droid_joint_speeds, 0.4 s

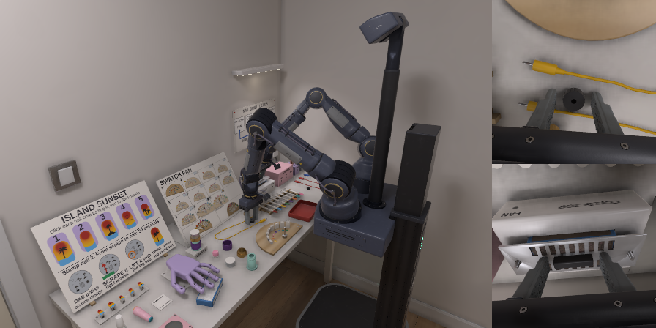R joints -21 57 -2 87 -50 32 60, 582 -32 891, 36 -1 -93, 2 100 0, 64. L joints 8 49 3 107 -47 31 29, 445 215 816, 0 0 -100, 12 99 0, 44. Torso joints 558. Base. Camera -295 1213 1595, 56 -74 -37, -80 -59 -3

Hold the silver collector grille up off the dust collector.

[0.00, 0.00, 0.00, 0.00, 0.00, 0.00, 0.00, 0.65, 0.00, 0.00, 0.00, 0.00, 0.00, 0.00, 0.00, 0.60, 0.000, 0.000, 0.000, 0.000]
